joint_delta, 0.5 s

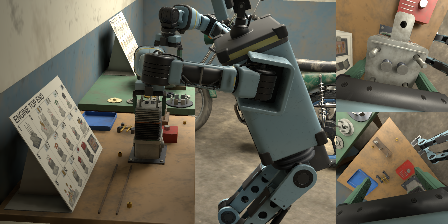R joints 146 69 -98 122 110 -102 -6, 391 -328 316, 0 0 -100, -86 51 0, 110. L joints 124 14 -98 101 -83 83 -4, 441 1 183, 0 0 -100, -100 0 0, 100. Torso joints 412. Base. Camera 291 1693 760, 4 -95 -32, -100 -6 3

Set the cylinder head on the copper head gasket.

R500500500501500500500500 L498499500497499500499480 B500500500
